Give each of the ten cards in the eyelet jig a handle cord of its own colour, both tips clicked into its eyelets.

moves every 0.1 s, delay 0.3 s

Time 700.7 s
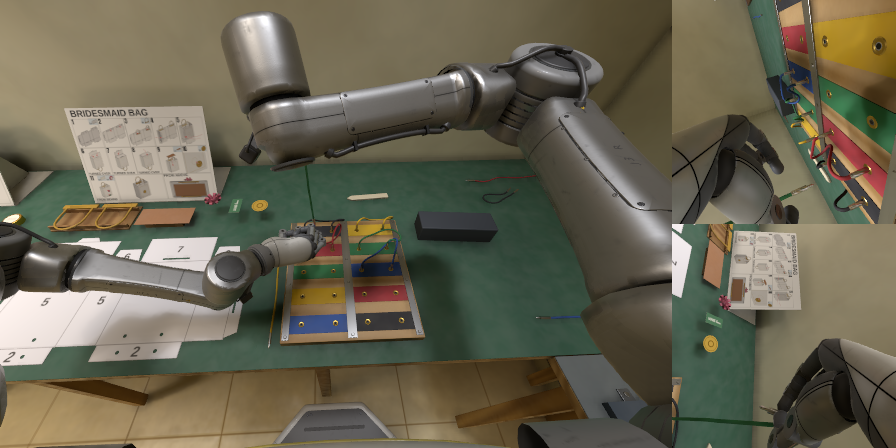C548 R477566363539581543425501567000t518542623i519558624m507549568r489546561e563535337 L477625354503538593400500503023t515476623i517422624m506453580r489457571e370575299 E498549

Rt501510496
Rt501510495
Rt501510495
Rt501511495
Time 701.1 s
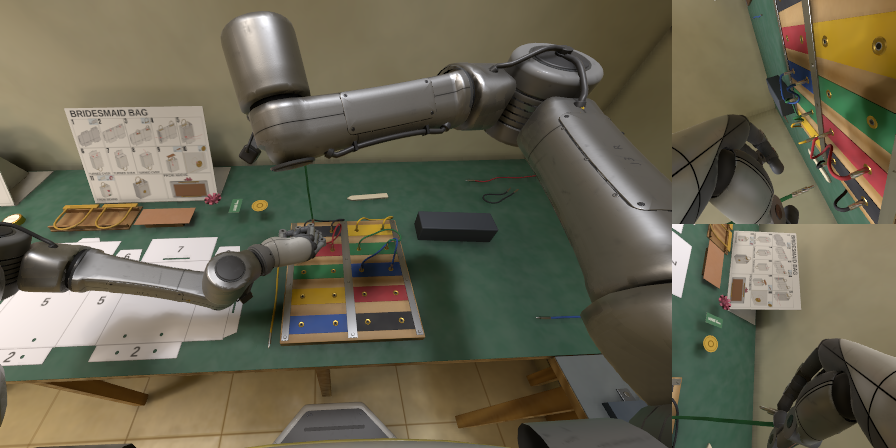C548 R477566363539581543425501567000t518542623i519557624m507549568r489546561e563535337 L477625354503538593400500503023t515476623i517422624m506453580r489457571e370575299 E498549

Rt501511496
Rt501510496
Rt501510495
Rt501510495 Lt500498500i499501500
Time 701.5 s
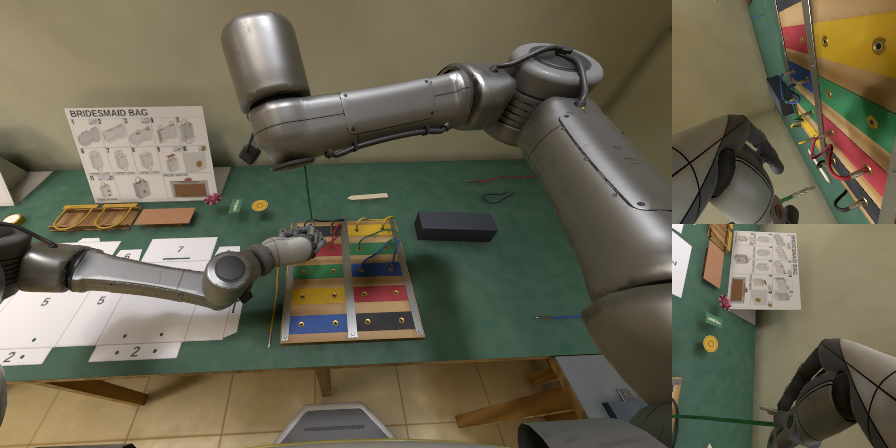C548 R477566363539581543425501567000t518542622i519557624m507549568r489546561e563535337 L477625354503538593400500503023t515476623i517422624m506453580r489457571e370575299 E498549

Rt501510495 L505502506501500499500t501495500i500505500
Rt501511496 L509505515t501494500
Rt501511496 L510506521501500499500t501495500i501505500
Rt501511496 L509504523501500499500t501495500i501505500
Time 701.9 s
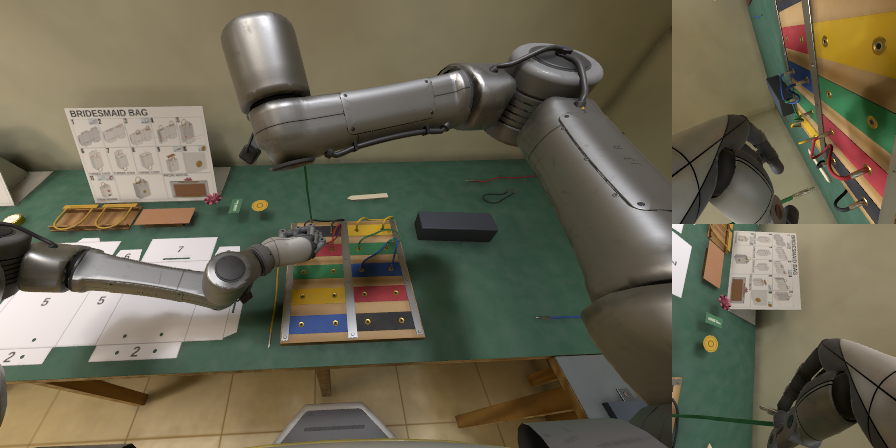C548 R477566363539581543425501567000t518542622i519557624m507549568r489546561e564535337 L477625354503537593400500503022t515475623i517422624m506453580r489457571e371576299 E498549

Rt501510495 L506503520t501495500i501505500e509503508
Rt501510495 L504500516t501494500i500505500e506499507
Rt501510495 L502499510t501494500i500505500e504499504
Rt501510496 L501499505t501495500i500506500e502500502
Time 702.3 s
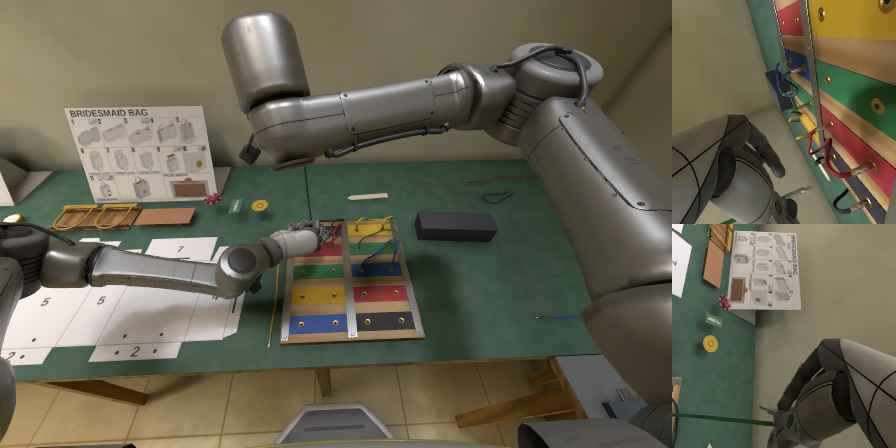C548 R477566363539581543425501567000t518542623i519558624m507549568r489546561e563535337 L480628362503536593400502503013t516469623i518428624m506453580r489457571e374578301 E498549

Rt501510496 L501499501t501494500i501506500e501501501
Rt501510496 Lt501495500i501506500e501500501
Rt501510495 Lt501495500i501506500
Rt501510495 Lt501495500i501506500
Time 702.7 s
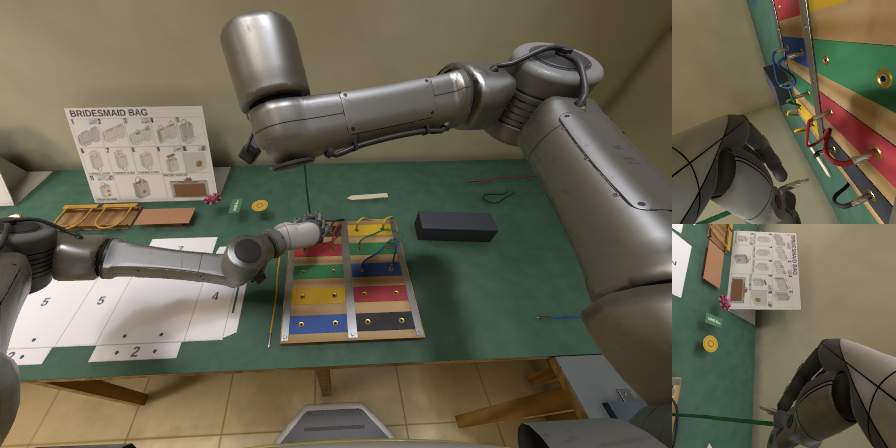C548 R477566363539581543425501567000t518542622i519557624m507549568r489546561e563535337 L481628367503536593400502503003t518462623i518434624m506453580r489457571e376578303 E498549

Rt501510495 Lt500497499i500504498
Rt501511496 Lt501493496i501507495m500500498r500499498
Rt501511496 Lt501490495i501510493m500500496r500500497
Rt501511496 Lt501490496r500500497
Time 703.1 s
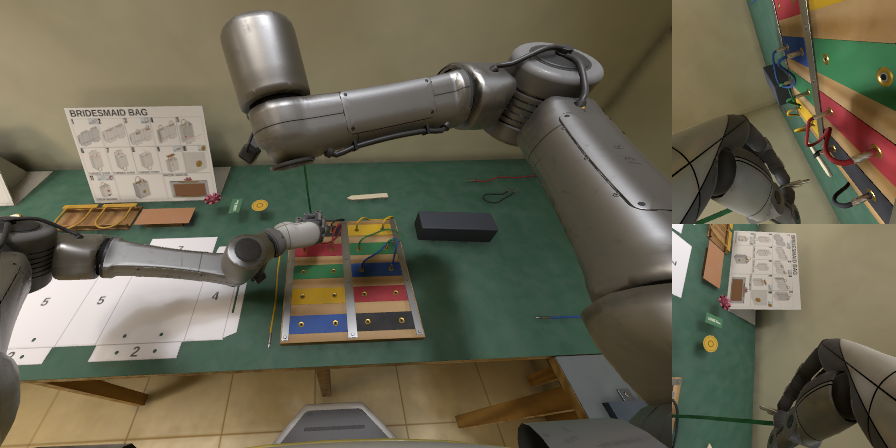C548 R477566363539581543425501567000t518542622i519557624m507549568r489546561e563535337 L481628367503536593400502503000t518458623i519438625m506453580r489457571e376577303 E498549

Rt501510495 Lt501489496i502510495m500500497r500500497
Rt501510495 Lt501489496m500500497r500500497
Rt501510495 Lt501489496m500500497r500500497
Rt501510496 Lt501490496m500500497r500499497
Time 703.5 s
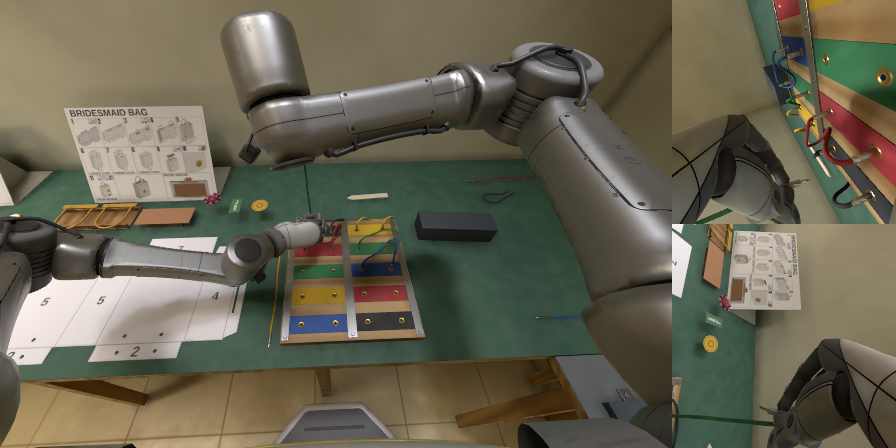C548 R477566363539581543425501567000t518542623i519558624m507549568r489546561e563535337 L481628367503536593400502503000t518457622i519440623m507453576r489457568e376577303 E498549

Rt501510496 Lt501490496m500500497r500499497
Rt501510496
Rt501510495 L502499499t501490496m500500497r500499497
Rt501510495
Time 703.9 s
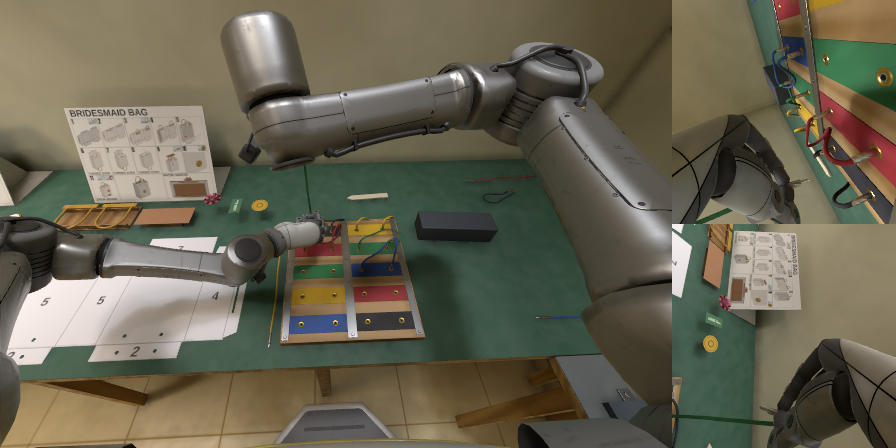C548 R477566363539581543425501567000t518542623i519557624m507549568r489546561e563535337 L481628367503536593400502503000t518457622i519440624m507453572r489456564e376577303 E498549

Rt501510495 L502499499
Rt501511496 Lt501490496m500499499r500499499
Rt501511496
Rt501511496
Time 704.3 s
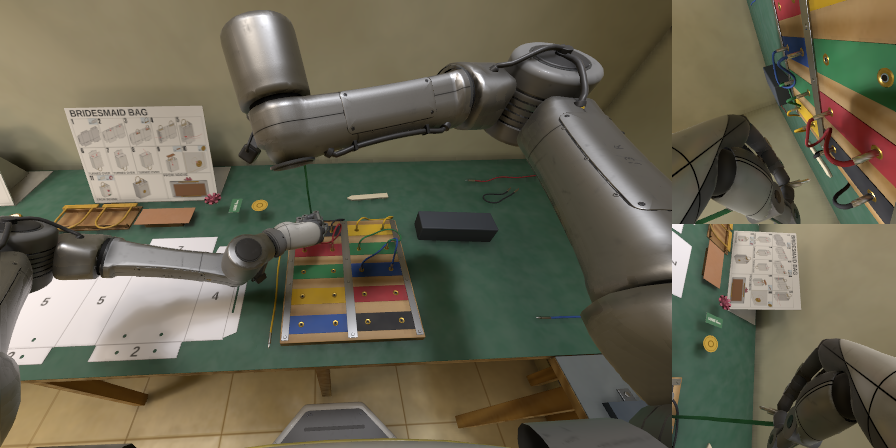C548 R477566363539581543425501567000t518542622i519557624m507549568r489546561e563535337 L481628367503536593400502503000t518457622i519440624m507453569r489455561e376578303 E498549

R503502499501499500500t500510495
R509510498503496500500t500510495
R516520498504493499500t500510495
R524530499506490498500t500510496
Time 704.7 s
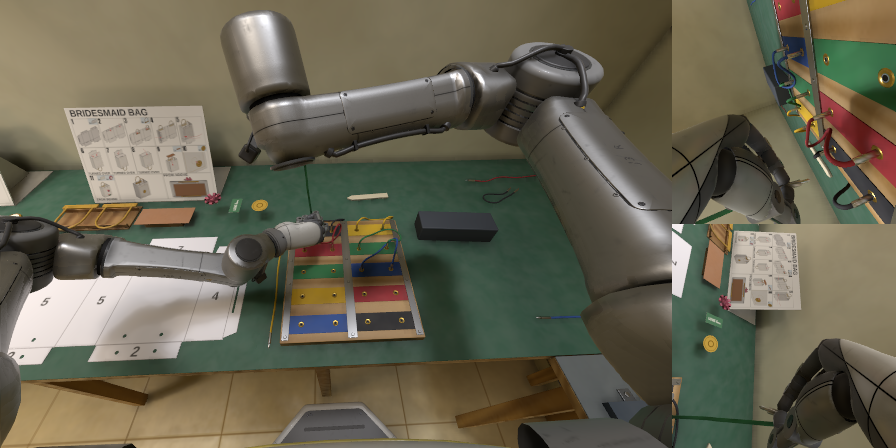C548 R477566363539581543425501566000t518542623i519558624m507549568r489546561e564535337 L481628367503536593400502503000t518457622i519440624m507452568r489454560e376578303 E498549

R529537499507487497500t500510496
R532542499508485497500t500510496
R534545498509484497500t500510495e551533484 L500499496
R535547498510484497500t500510495e553532479 L498500489499500500500
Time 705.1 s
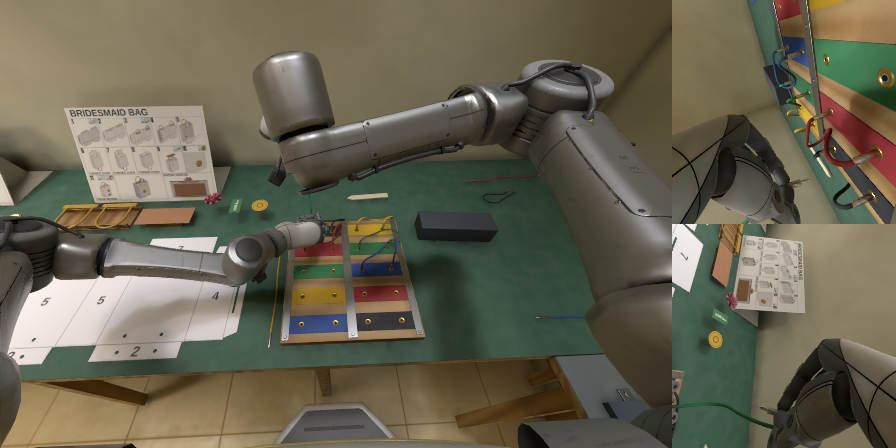C548 R484576363535577553418498557000t518542623i519557624m507549568r489546561e577544335 L481628367504536593400502503000t518457622i519440624m507452568r489454560e376578303 E498549

R535547498509484497500t500510495 L496502481498500500500
R534547499509484497500t500511496 L494503474497500500500
R534547498509484497500t500511496 L492505468496500501500e491498491
R532548495509484497500t500511496 L492509463495500501500e490499490
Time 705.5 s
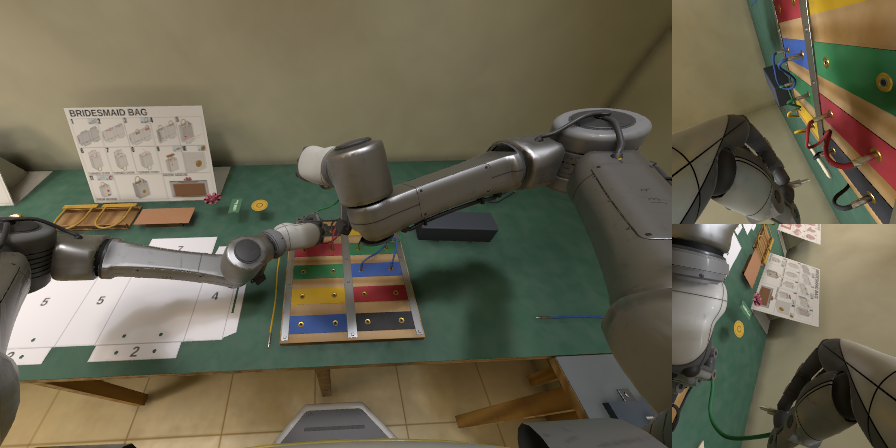C548 R497594363524567570407496537000t518542622i519557624m507549568r489546561e598557327 L480628364504537593400502503000t518457622i519440624m507452568r489454560e374577302 E498549

R528547490509484497500t500510495 L492512463495500501500e492503489
R520546482508486497500t500510495 L494518468495500501500
R512540478507489497500t500510495 L497521477496500501500
R505530479505492498500t500510496 L499520485497500500500
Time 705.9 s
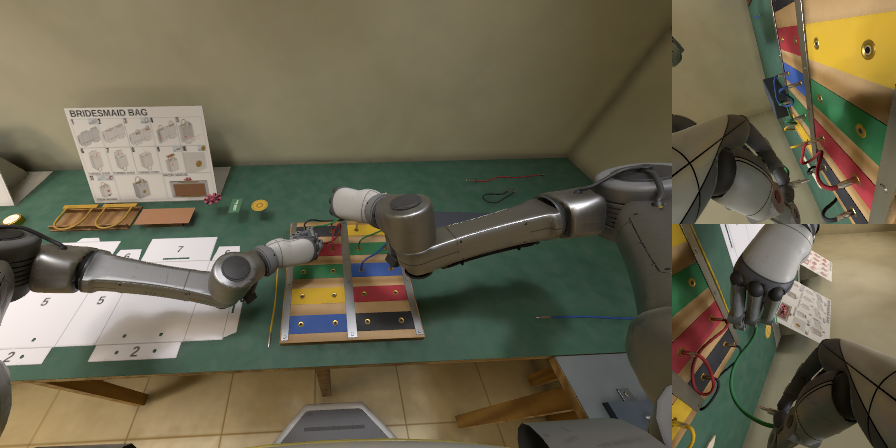C548 R508611363511558581401496517000t518542623i519558624m507549568r489546561e613567316 L477631353503542591400501503000t518457622i519440624m507452568r489454560e371577298 E498549

R502520484503494499500t500511496 L500515491498500500500
R500509491t500511495 L500507495
Rt500510495e500499501
Rt500510495
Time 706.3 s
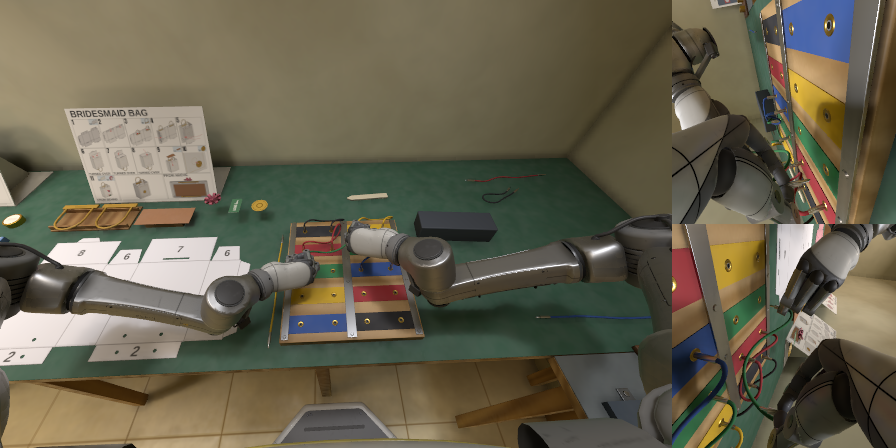C548 R514628355499549587400500500000t518542622i519557624m507549568r489546561e622579304 L476639343503547588400501503000t518457622i519440624m507452568r489454560e369582294 E498549

R500499500t500510496
Rt500511496
Rt500511495
R499499500t500510495
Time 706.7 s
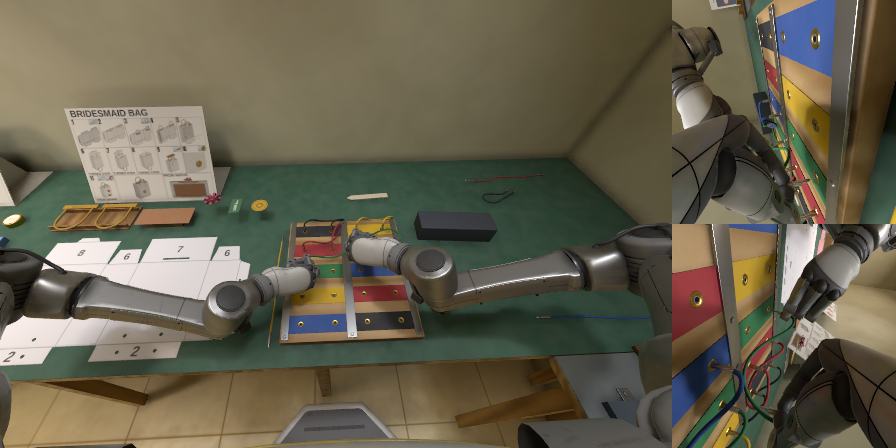C548 R514630353497548588400500497000t518542622i519557624m507549568r489546561e623580302 L476641342503548588400500503000t518457622i519440624m507452568r489454560e369583294 E498549

Rt500510495 L499499499
Rt500510496
Rt500511495
Rt500511495
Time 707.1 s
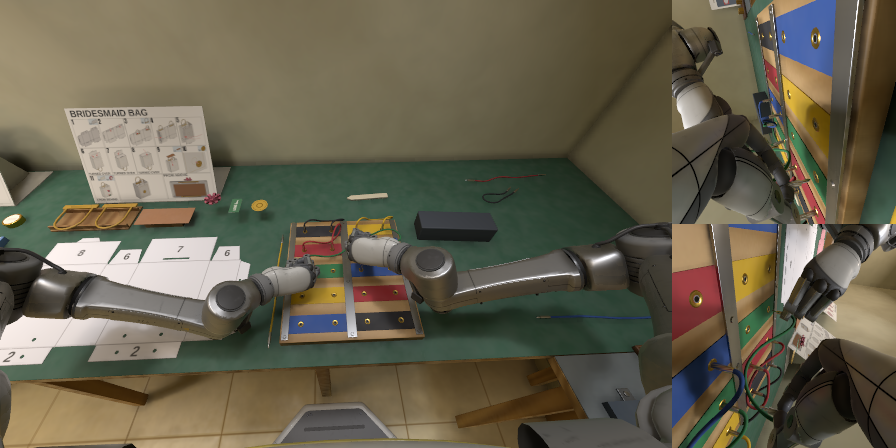C548 R514630353497548588400500497000t518542623i519557624m507549568r489546561e623580303 L476641342503548588400500503000t518457622i519440624m507452568r489454560e369583294 E498549

Rt500511495
Rt500510495 L501500499
Rt500510495 L501502499
Rt500511495 L501504499
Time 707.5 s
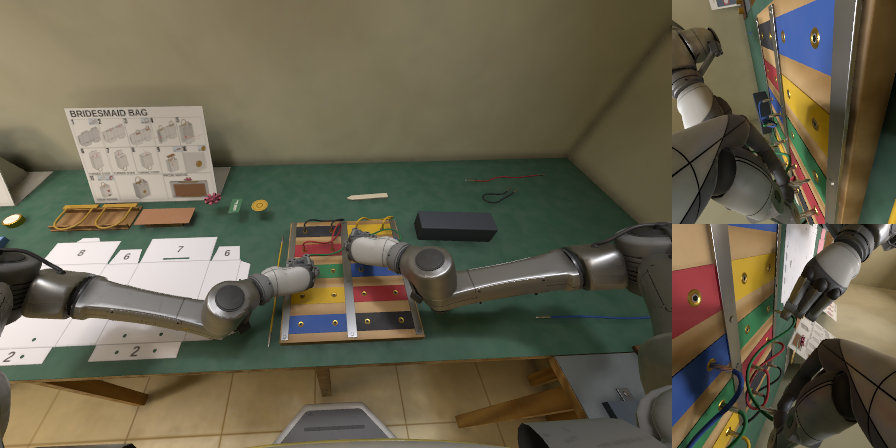C548 R514630354497548588400500497000t518542623i519557624m507549568r489546561e622580303 L475641342503548588400500503000t518457622i519440624m507452568r489454560e369583294 E498549

Rt500511496 L501505499
Rt500511496 L500504498
Rt500511495 L499503498
Rt500510495 L499502498
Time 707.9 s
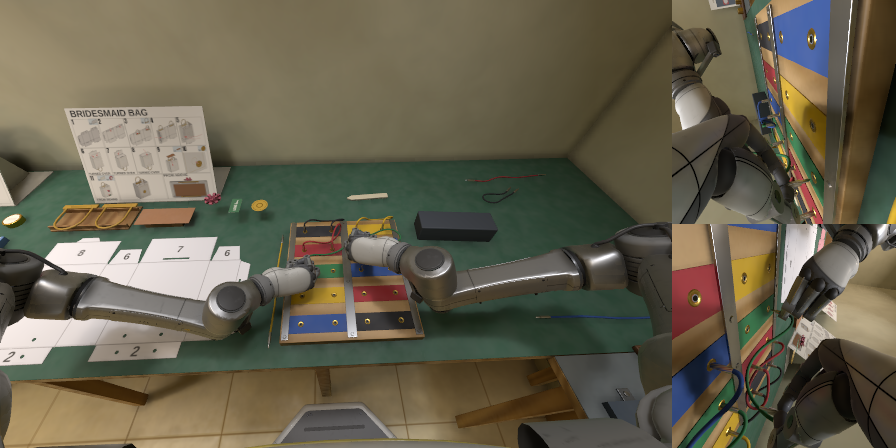C548 R514630354497548588400500497000t518542622i519557624m507549568r489546561e622580303 L476642342503548588400501503000t518457622i519440624m507452568r489454560e370585293 E498549

Rt500510495 L499502497
Rt500510495 L498502497
Rt500511495
Rt500511495
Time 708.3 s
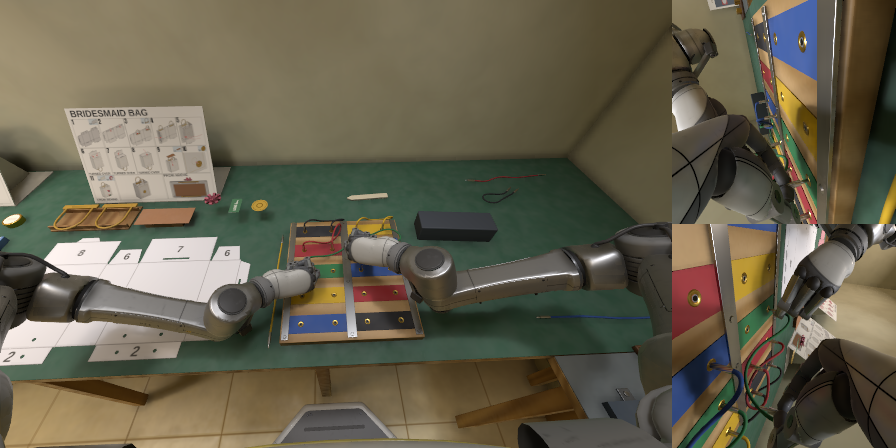C548 R514630354497548588400500497000t518542623i519557624m507549568r489546561e622580303 L476644341503548588400501503000t518457622i519440624m507452568r489454560e370585293 E498549

Rt500510496
Rt500510496
Rt500511495 Lt501488495i502512494r500500501
Rt500511495 Lt502479490i504520488m500500501
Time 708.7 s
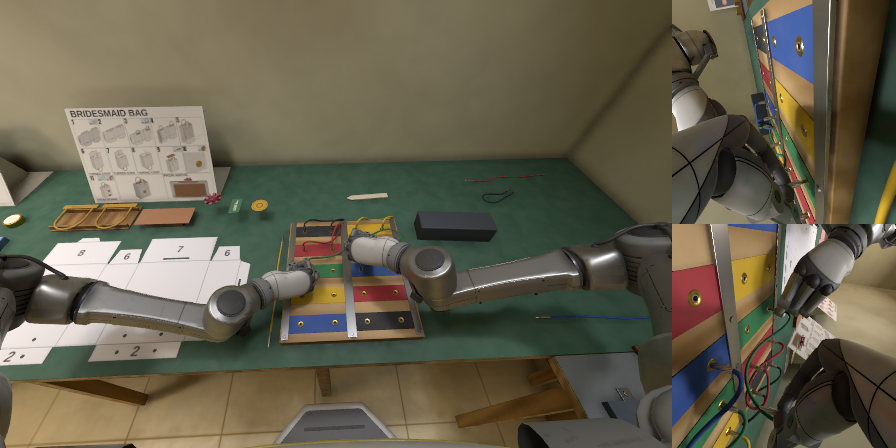C548 R514631354497548588400500497000t518542622i519557624m507549568r489546561e622580303 L475644341503548588400501503000t518457622i519440624m507452568r489454560e369586292 E498549

Rt500511495 Lt504471484i507527481
Rt500511495 L500501498t504471484m500499500
Rt500511495 Lt504472483i506526481
Rt500511495 L500501497t504471483
